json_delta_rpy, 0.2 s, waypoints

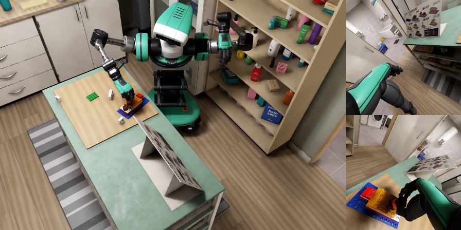R 571 -263 118, 3 2 -100, 70 72 4, 24, tips 14 25 124, 24 62 125, 5 64 125, -10 43 56, -22 42 51. L 419 276 276, 1 0 -100, -100 0 -1, 96, tips 15 12 123, 21 -106 124, 4 -106 125, -13 -107 122, -28 -104 102. Base. Camera 1761 -91 1412, -63 5 -78, 6 100 1

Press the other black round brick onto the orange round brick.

{"right": {"position": {"x": 0.7, "y": -0.5, "z": 0.4}, "rotation": {"roll": 0.0, "pitch": 0.5, "yaw": 0.0}, "grip": 0.11, "thumb": {"thumb_x": 0.5, "thumb_y": -0.6, "thumb_z": 0.0}, "index": {"index_x": 0.0, "index_y": 0.1, "index_z": 0.0}, "ring": {"ring_x": -0.1, "ring_y": 0.2, "ring_z": -0.1}, "little": {"little_x": 0.3, "little_y": 0.0, "little_z": -0.1}}, "left": {"position": {"x": 1.6, "y": -0.6, "z": 0.0}, "rotation": {"roll": 0.0, "pitch": 0.1, "yaw": 0.0}, "thumb": {"thumb_x": 0.0, "thumb_y": -0.1, "thumb_z": 0.0}}, "base": {"forward": 0.1, "left": 0.0, "turn_left": 0.0}}
